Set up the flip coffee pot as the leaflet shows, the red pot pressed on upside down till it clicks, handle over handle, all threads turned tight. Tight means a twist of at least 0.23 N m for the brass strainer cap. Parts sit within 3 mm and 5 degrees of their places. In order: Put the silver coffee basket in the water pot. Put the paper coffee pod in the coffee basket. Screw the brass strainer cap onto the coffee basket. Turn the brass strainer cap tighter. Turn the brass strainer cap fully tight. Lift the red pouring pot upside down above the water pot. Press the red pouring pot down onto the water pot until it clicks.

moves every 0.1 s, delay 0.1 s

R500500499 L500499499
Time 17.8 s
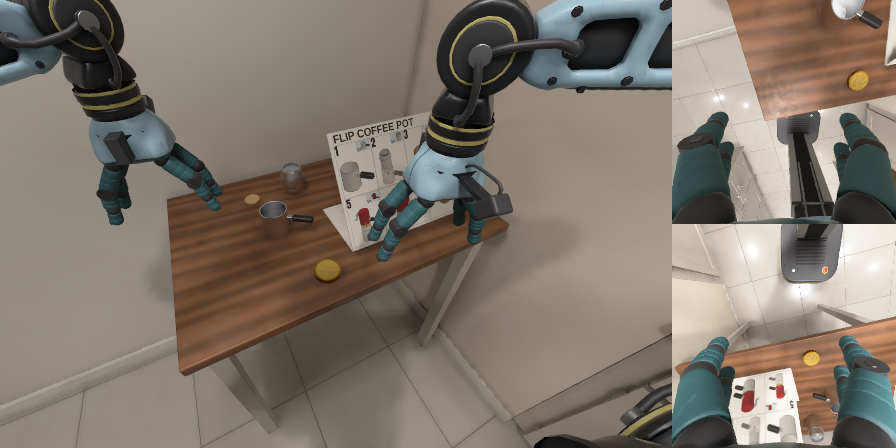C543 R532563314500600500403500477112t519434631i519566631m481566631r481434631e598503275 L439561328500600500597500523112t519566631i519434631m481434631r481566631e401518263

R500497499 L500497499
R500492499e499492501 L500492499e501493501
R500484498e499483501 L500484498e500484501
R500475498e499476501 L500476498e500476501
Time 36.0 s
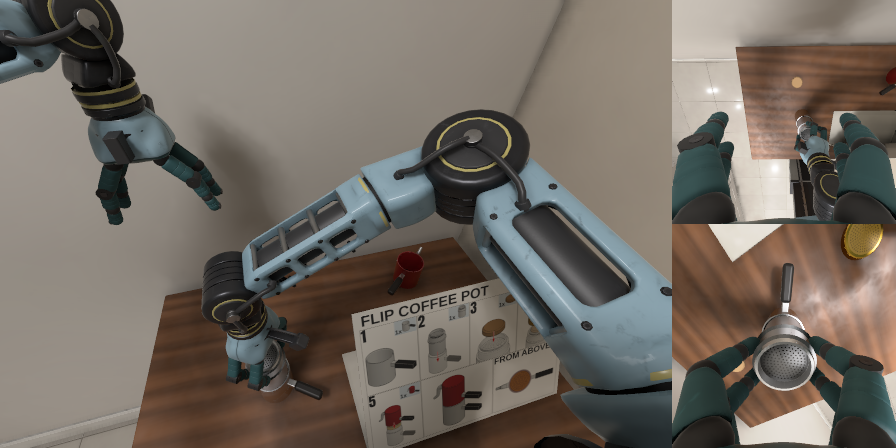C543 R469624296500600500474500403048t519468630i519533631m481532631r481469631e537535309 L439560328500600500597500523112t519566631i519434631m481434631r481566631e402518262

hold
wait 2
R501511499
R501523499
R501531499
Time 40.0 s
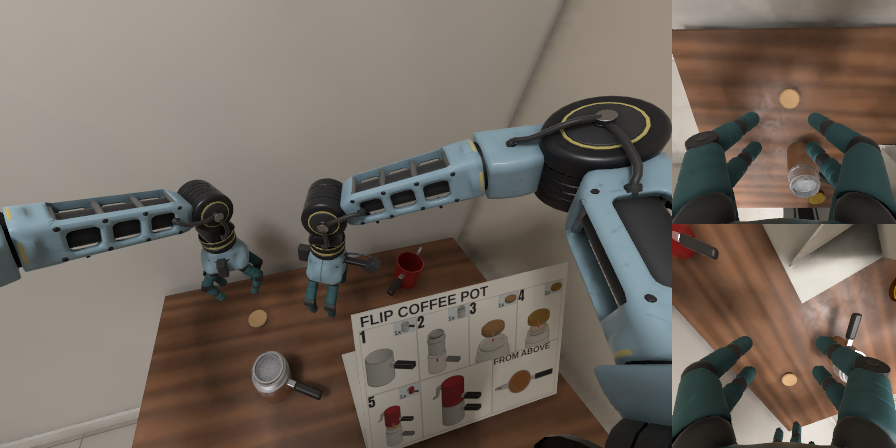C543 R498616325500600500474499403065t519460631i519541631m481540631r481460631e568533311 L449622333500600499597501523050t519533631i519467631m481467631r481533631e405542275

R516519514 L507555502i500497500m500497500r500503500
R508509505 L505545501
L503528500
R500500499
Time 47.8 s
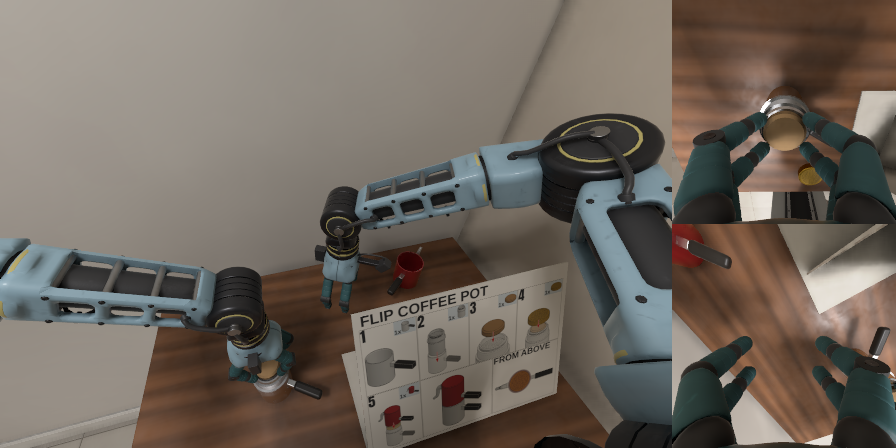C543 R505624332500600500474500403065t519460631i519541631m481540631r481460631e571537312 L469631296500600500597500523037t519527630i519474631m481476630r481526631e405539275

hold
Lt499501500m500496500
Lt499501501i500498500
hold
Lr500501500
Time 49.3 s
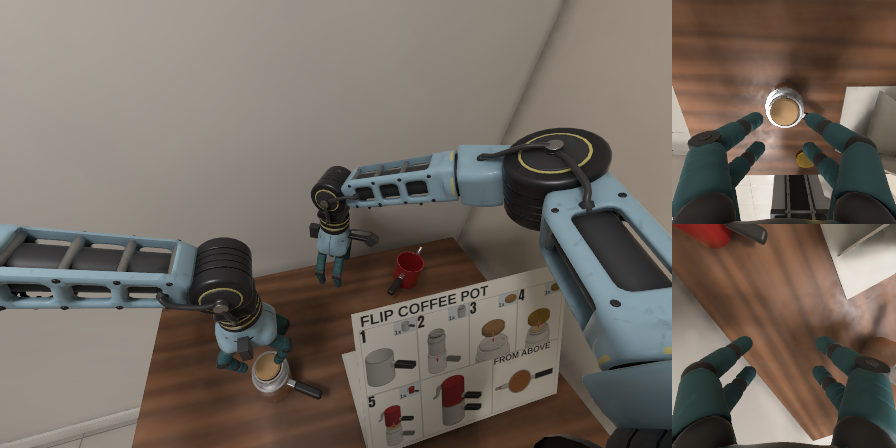C543 R501625348500600499474499403065t519460631i519541631m481540631r481460631e563542314 L469617296500600500597500523043t518530631i519471631m481471631r481529631e403532271

hold
hold
hold
hold
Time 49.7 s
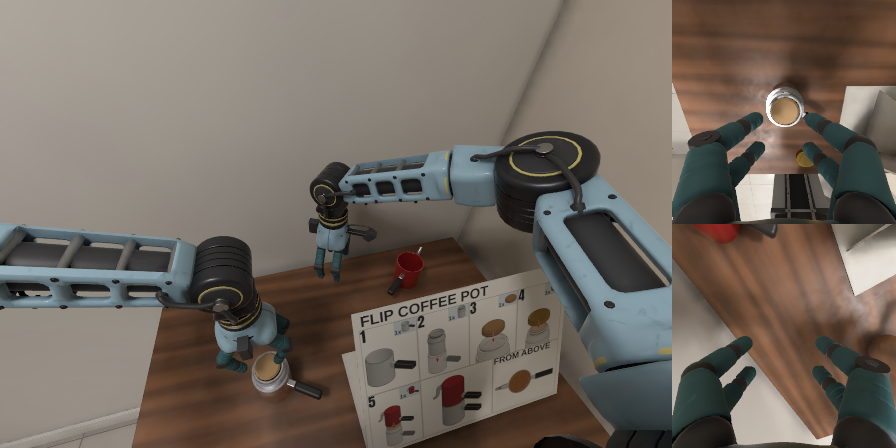C543 R500625351500600500474500403065t519460631i519541631m481540631r481460631e562543314 L469616296500600500597500523043t518530631i519471631m481471631r481529631e403532271

B498498504
B491493515
B481485532
R502498496 B472477547
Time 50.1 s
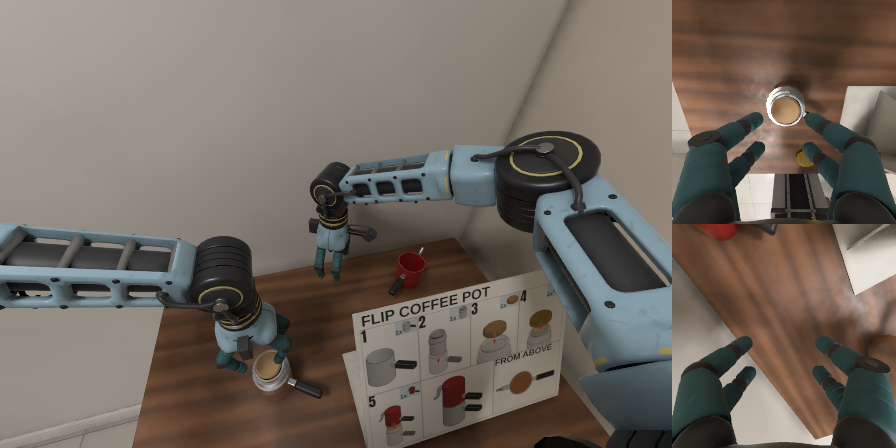C544 R501625351500600500474500403065t519460631i519541631m481540631r481460631e563542313 L469617295500600499597500523043t518530631i519471631m481471631r481529631e403532269

B466470558
B462467565
B461466568
B462467566
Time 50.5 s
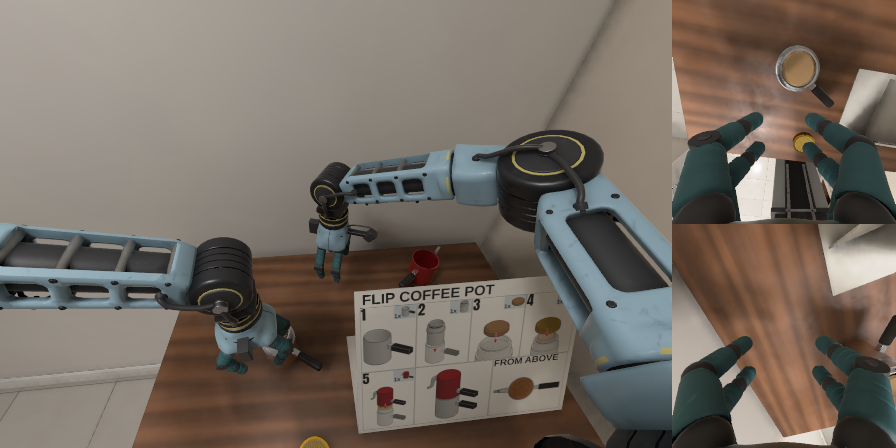C543 R501624351500600500474500403065t519460631i519541631m481540631r481460631e563542313 L469616295500600500597500523043t518530631i519471631m481471631r481529631e404532266

B466470560
B472475549
B480483534
B489492518
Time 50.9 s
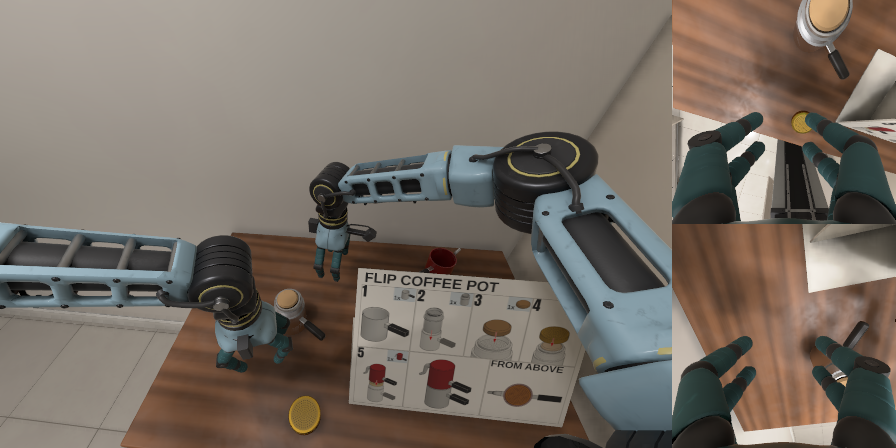C543 R500624352500600500474500403065t519460631i519541631m481540631r481460631e561543315 L468616296500600500597500523043t518530631i519471631m481471631r481529631e402532272

hold
hold
hold
hold
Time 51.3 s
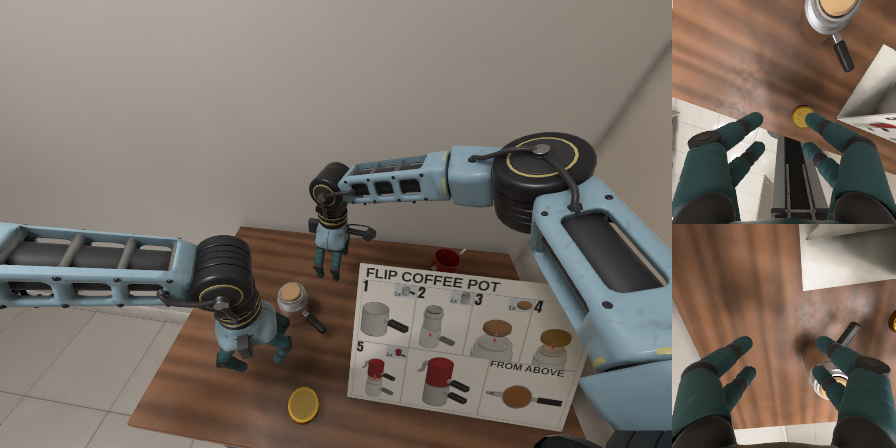C543 R500625352500600500474500403065t519460631i519541631m481540631r481460631e561543314 L469617296500600500597500523043t518530631i519471631m481471631r481529631e403532271

hold
hold
hold
hold
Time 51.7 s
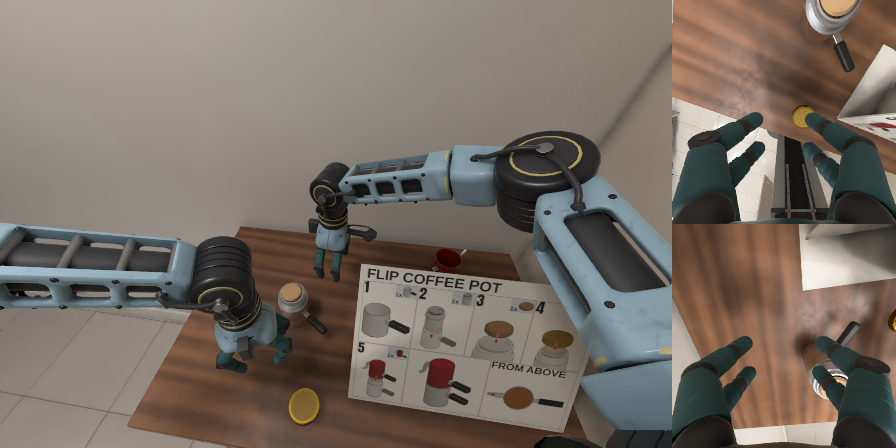C543 R500624351500600500474500403065t519460631i519541631m481540631r481460631e562543314 L469616296500600500597500523043t518530631i519471631m481471631r481529631e402532271

hold
hold
hold
R503499499 L502501498500498500500t500501500i500499500m500499500r500501500
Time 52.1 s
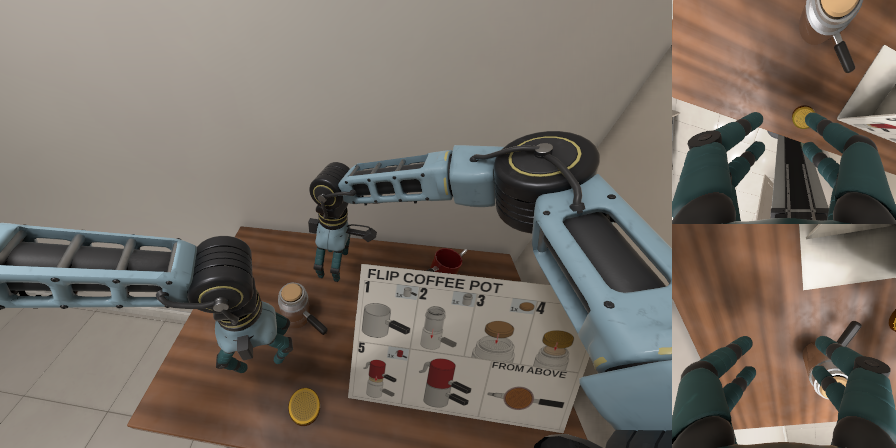C543 R500625351500600500474500403065t519460631i519541631m481540631r481460631e562543314 L469616296500600500597500523043t518530631i519471631m481471631r481529631e403532271

R516499502 L508512494500485500500t500513500i500487500m500487500r500513500
R531499506 L515525490500470500500
R546499510 L523537485500456500500
R553500511 L528544483500448500500
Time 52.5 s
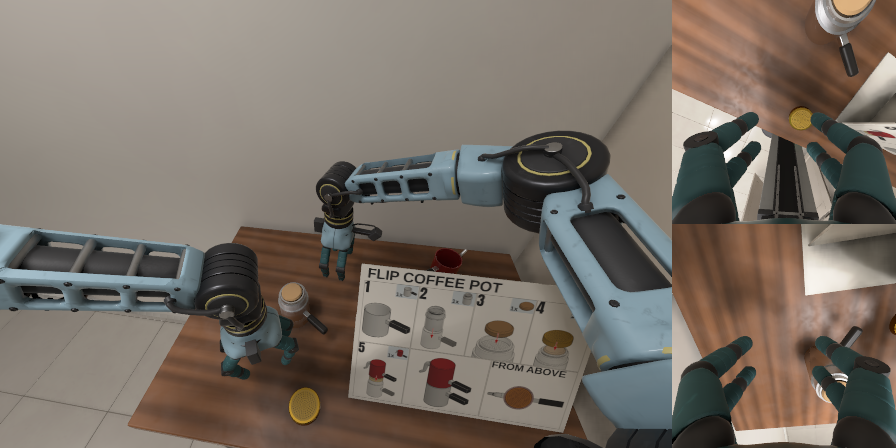C543 R505624353500600500474500403065t519460631i519541631m481540631r481460631e566542314 L471620295500600500593500538059t518539631i519463631m481463632r481537631e405534273

R551500510 L530546482500445500500
R542499508 L528545482501446500500
R525499504 L524540483501452500500e527529515
R511499501e505500498 L519532486501461499500e522524512
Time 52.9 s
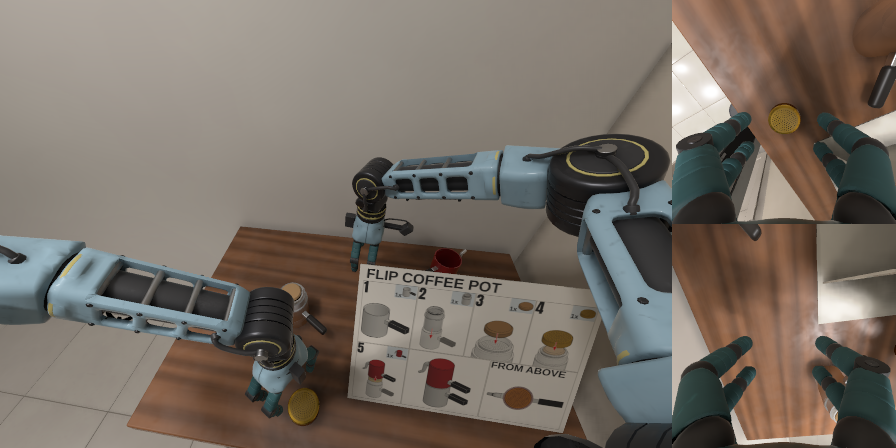C543 R520625356500600500474500403065t519460631i519541631m481540631r481460631e577542311 L479634290499600499559501581068t518542631i519458631m481458631r481542631e415543280

Re499498500 L512520491501475499500
hold
hold
hold
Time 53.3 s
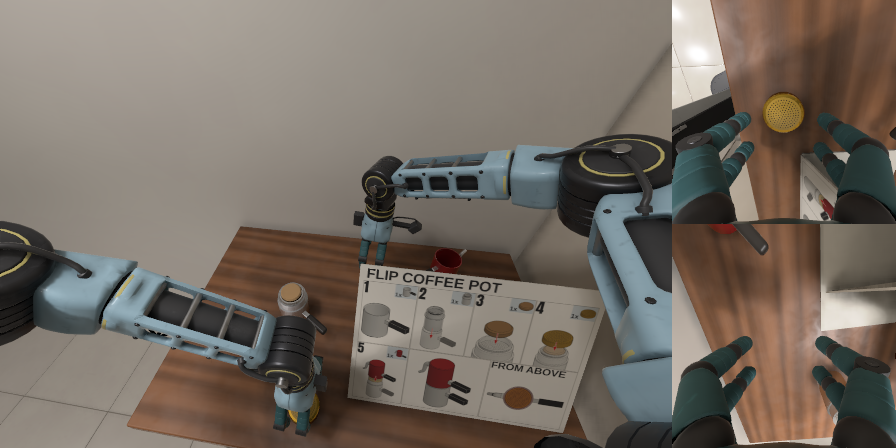C543 R524624357500600500474500403065t519460631i519541631m481540631r481460631e579542310 L485644286500600500520500598068t518542631i519458631m481458631r481542631e421549283

hold
L499499499500500500500
hold
R499499499
R498499498
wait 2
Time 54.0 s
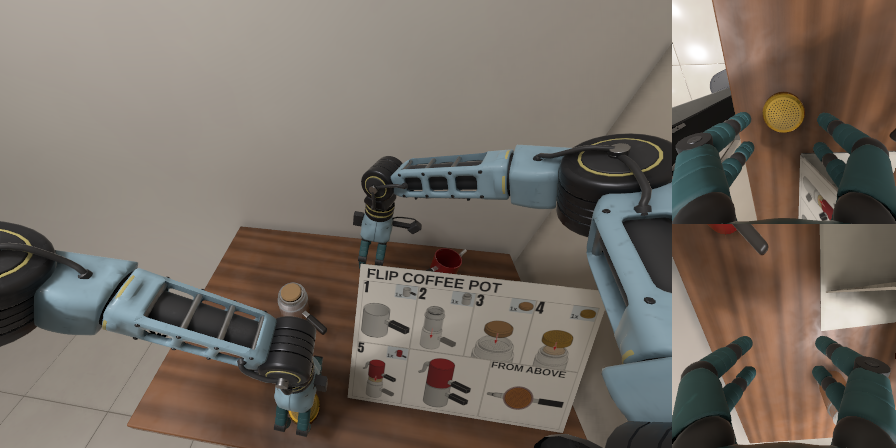C543 R524625357500600500474500403065t519460631i519541631m481540631r481460631e579542310 L486644286500600500518500598068t518542631i519458631m481458631r481542631e421549283

hold
R500499499 L499512499
L499523499
L499530499
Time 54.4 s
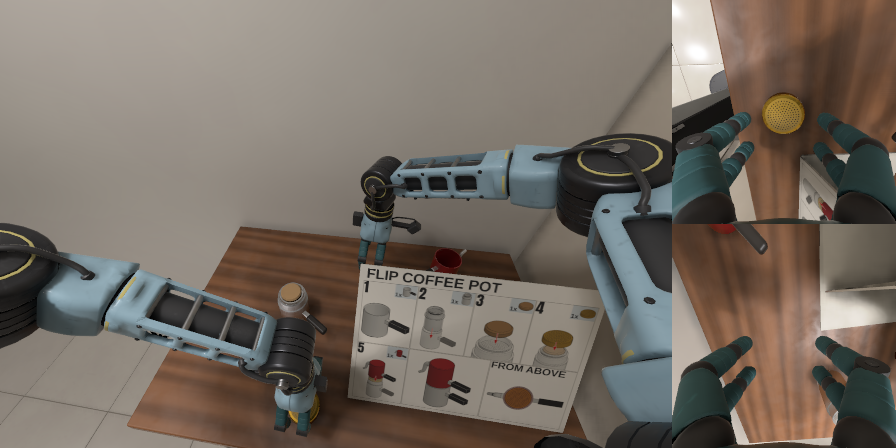C543 R524624357500600500474500403065t519460631i519541631m481540631r481460631e579542310 L485647286500600500518500598068t518542631i519458631m481458631r481542631e421550283

L498529499
L499524498
L498519498
L499511499
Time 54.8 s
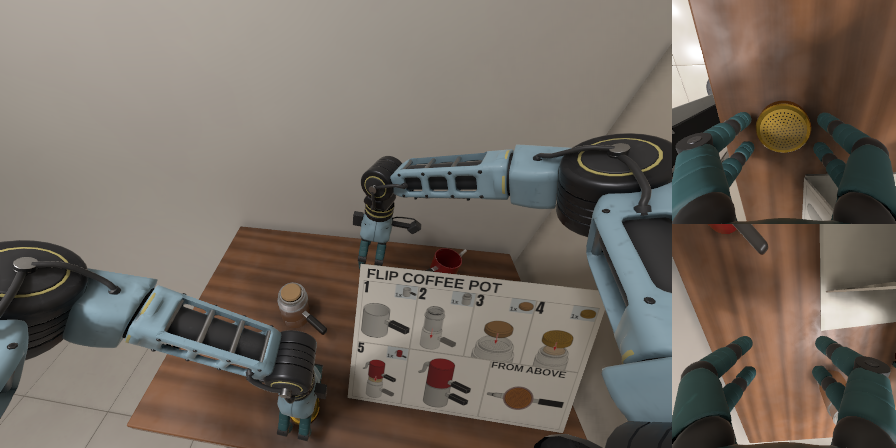C543 R524624357500600500474500403065t519460631i519541631m481540631r481460631e579542310 L485656286500600500518500598068t518542631i519458631m481458631r481542631e423556284

L499505499
hold
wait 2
Lt500488500i500512500m500511500r500488500
hold
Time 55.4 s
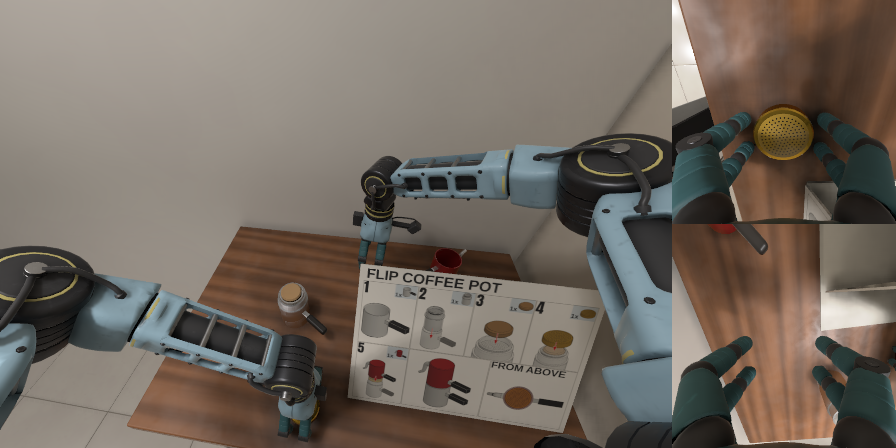C543 R524624357500600500474500403065t519460631i519541631m481540631r481460631e579542310 L485658286500600500518500598068t518542631i519458631m481458631r481542631e423558284

Lt500489500i500511500m500511500r500489500
Lt500492499i500514498m500513498r500487498
Lt500479494i500534490m500533490r500467490
Lt500467486i500550475m500549475r500451475
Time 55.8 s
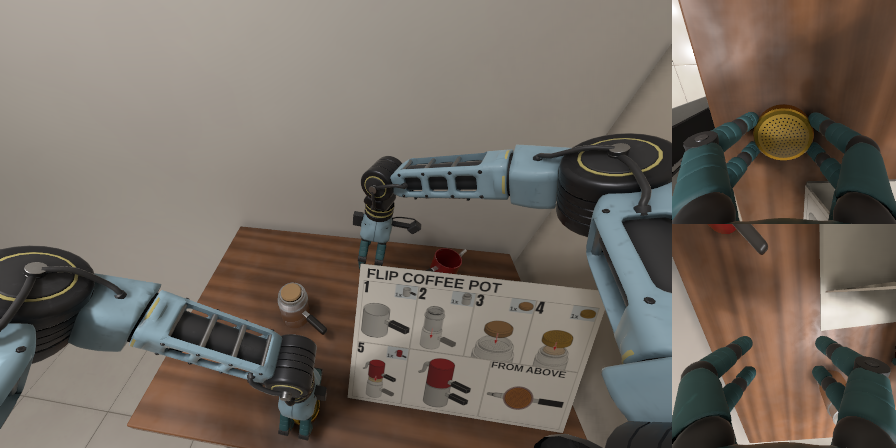C543 R524624357500600500474500403065t519460631i519541631m481540631r481460631e579542310 L485658286500600500518500598051t519533631i519466631m481466632r481533631e423558284

Lt500466486i500550474m500549474r500450474
Lt499471489i500546477m500545478r500455478
Lt499475492i500542481m500541482r500460482
Lt499478493i500539484m500538485r500463485
Lt499480494i500537486m500535487r500466487
Lt499481495i500535487m500534488r500467488
L500497499500499500500i500534488m500533488r500468489
L499483502500495500500r500467488
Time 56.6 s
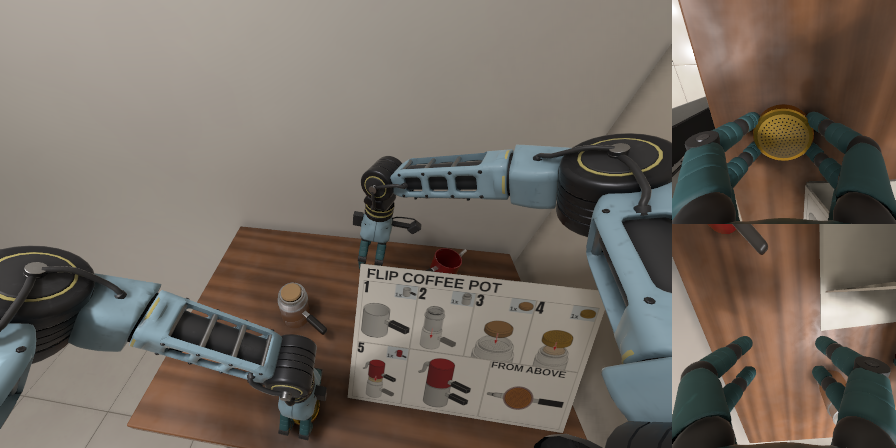C543 R524624357500600500474500403065t519460631i519541631m481540631r481460631e579542310 L485658286500600500518500598046t520530630i519468631m481468631r481531631e423558284

L498466506500488500500
L497453515500472500500i500535487m500534488e485473497
Re498502501 L495448524500456500500e484473495
L493450534500445500500e485477494
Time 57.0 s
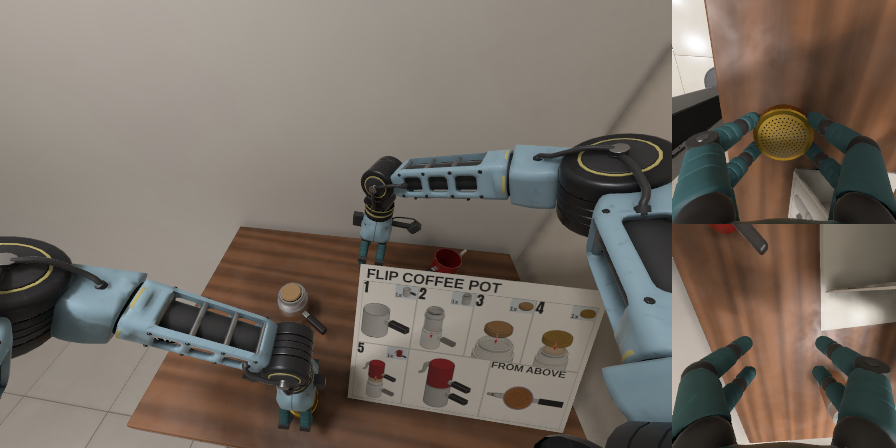C543 R524624357500600500474500403065t519460631i519541631m481540631r481460631e579542310 L485651287500600500509500600047t520530630i519468631m481468631r481531631e420553283

L492453542500441500500e486482494
L490459549500439500500e493485496
L490463552500439499500
L489468555500439500500
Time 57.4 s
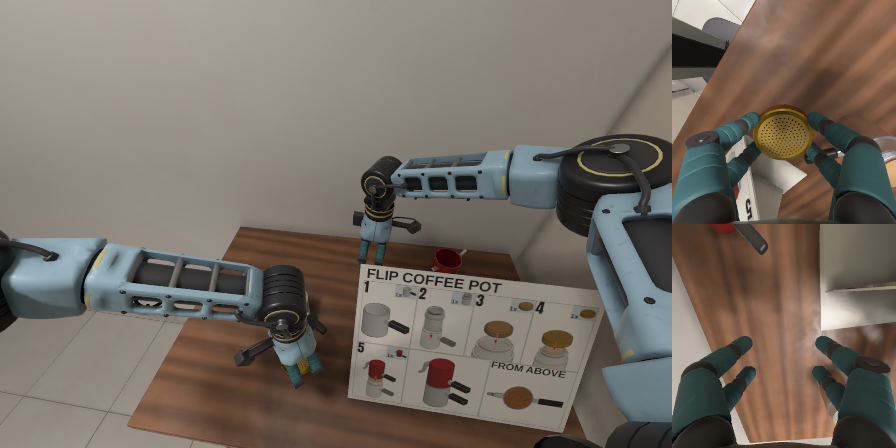C543 R524624357500600500474500403065t519460631i519541631m481540631r481460631e579542310 L483634300500600500448500586047t520530630i519468631m481468631r481531631e416546281

L489471556500440500500
L489475557500440500500
L489481556501442500500
L490494547501449500500
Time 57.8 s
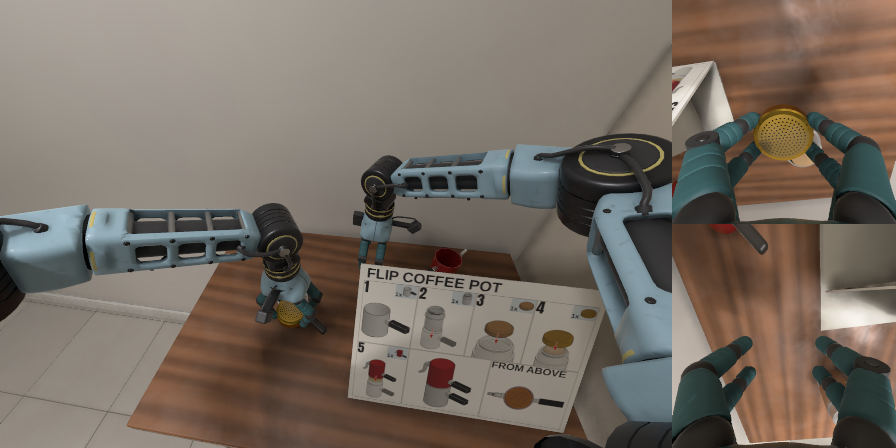C543 R524624357500600500474500403065t519460631i519541631m481540631r481460631e579542310 L479623319500600499404500528047t520530630i519468631m481468631r481531631e418543282

L492506535501459500500
L496510519501474500500
hold
L499502501i501535487m501534488r501467488
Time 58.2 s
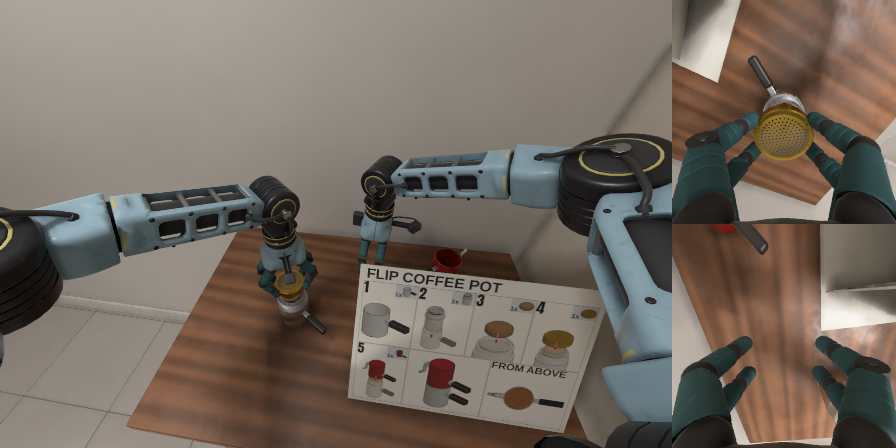C544 R524624357500600500474500403065t519460631i519541631m481540631r481460631e579541310 L476622335500600498406500467047t520530630i519468631m481468631r481531631e424545284

Li501535487m501534488r501467488
Li501535487m501534488r501467488
Li501535487m501534488r501467488
Li501535487m501534488r501467488
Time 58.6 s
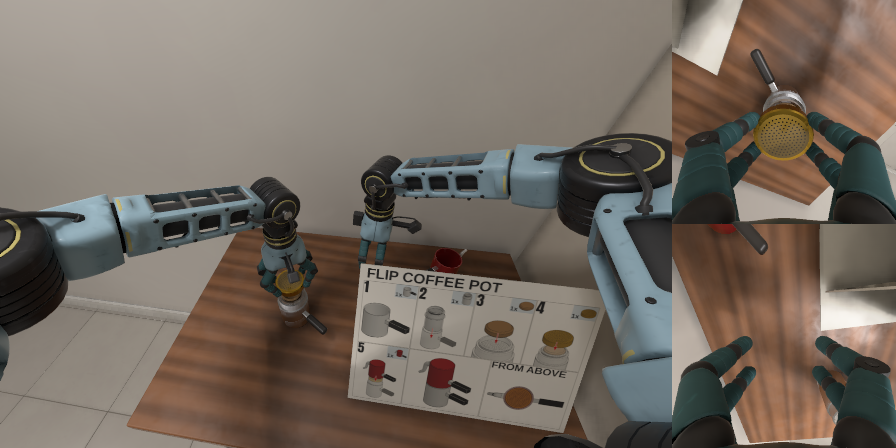C543 R524624357500600500474500403065t519460631i519541631m481540631r481460631e579542310 L476623336500600499407500464047t520530630i519468631m481468631r481531631e424546284

Li502535487m502534488r502467488
L499500498i502535487m502534488r502467488
Li502535487m502534488r502467488
Li502535487m502534488r502467488
Lt498481495i502535487m502534488r502467488
Li502535487m502534488r502467488
Li502535487m502534488r502467488
Lt499480495i502536486m502534487r502466487
L499503498i502537486m502535487r502466487
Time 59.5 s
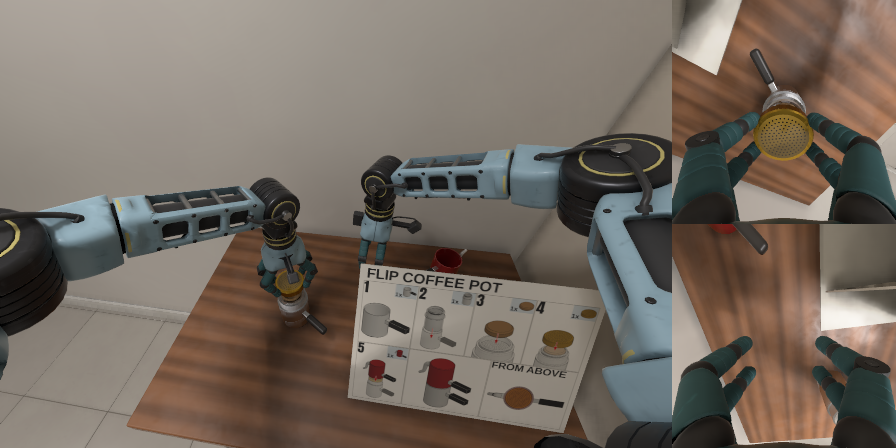C543 R524624357500600500474500403065t519460631i519541631m481540631r481460631e579542310 L476623336500600499407500464047t519531630i519468631m481468631r481531631e424546284

L498510498i502537486m502535487r502465487
L498517498i502536486m502535487r502465487
L498519498i502536486m502535487r502465487
L499516498i502536486m502535487r502466487
